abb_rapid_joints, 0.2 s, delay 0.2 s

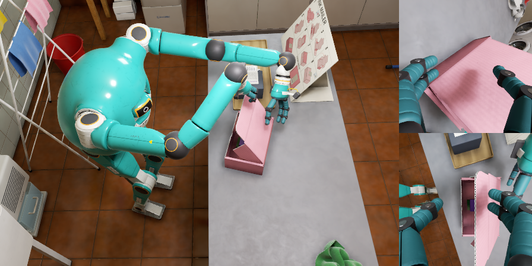R joints 112 31 -44 70 94 -101 64, 539 54 281, -1 37 -93, 100 2 0, 70, tips 0 -44 146, 12 43 147, -12 43 146. L joints 96 31 -27 35 90 -90 81, 679 66 145, 0 -69 -72, -47 -64 61, 86, tips 0 52 145, 12 -50 147, -12 -51 147. Torso joints 425. Base. Camera 706 -810 1386, -21 51 -84, 96 27 -7
T_ROB_R: MoveAbsJ [112.2,31.0,-44.0,69.7,93.5,-100.6,64.4], vmax, fine, tool0;
T_ROB_R: g_MoveTo 69.8;
T_ROB_R: Set_thumb [0.0,-44.2,145.5];
T_ROB_R: Set_index [11.5,42.6,146.7];
T_ROB_R: Set_middle [-11.5,42.8,146.3];
T_ROB_L: MoveAbsJ [95.8,30.7,-27.2,34.9,89.6,-90.3,81.1], vmax, fine, tool0;
T_ROB_L: g_MoveTo 85.6;
T_ROB_L: Set_thumb [0.0,52.1,145.2];
T_ROB_L: Set_index [11.5,-50.3,146.8];
T_ROB_L: Set_middle [-11.5,-50.8,146.9];
Set_torso [424.9];
Set_base [0.0,0.0,0.0];

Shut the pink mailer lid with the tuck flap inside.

T_ROB_R: MoveAbsJ [109.9,31.8,-43.9,76.3,93.1,-99.4,69.7], vmax, fine, tool0;
T_ROB_R: g_MoveTo 70.1;
T_ROB_R: Set_thumb [0.0,-43.5,145.5];
T_ROB_R: Set_index [11.5,42.3,146.0];
T_ROB_R: Set_middle [-11.5,43.0,146.3];
T_ROB_L: MoveAbsJ [94.6,29.9,-27.0,35.1,89.6,-90.1,73.4], vmax, fine, tool0;
T_ROB_L: g_MoveTo 85.8;
T_ROB_L: Set_thumb [0.0,52.4,145.2];
T_ROB_L: Set_index [11.5,-50.6,146.8];
T_ROB_L: Set_middle [-11.5,-51.1,146.9];
Set_base [-0.1,-0.2,0.0];
